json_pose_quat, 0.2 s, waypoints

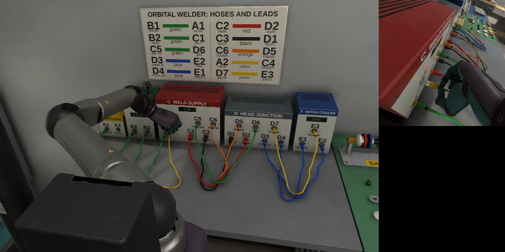R 684 138 93, 34 0 -94, 1 -100 0, 0, tips 17 36 107, 20 51 108, 7 45 66, -10 42 58, -21 41 53. Base. Camera -327 -192 761, 83 21 -53, 21 -98 -5
{"arm": {"position": [0.684, 0.138, 0.093], "rotation": [0.001, -0.985, -0.003, -0.170], "gripper": 0.000, "thumb": [0.017, 0.036, 0.107], "index": [0.020, 0.051, 0.108], "middle": [0.007, 0.045, 0.066], "ring": [-0.010, 0.042, 0.058], "little": [-0.021, 0.041, 0.053]}, "base": [0.000, 0.000, 0.000]}

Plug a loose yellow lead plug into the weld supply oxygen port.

{"arm": {"position": [0.689, 0.141, 0.095], "rotation": [0.001, -0.985, -0.004, -0.171], "gripper": 0.001, "thumb": [0.018, 0.040, 0.104], "index": [0.020, 0.048, 0.106], "ring": [-0.011, 0.041, 0.059]}}
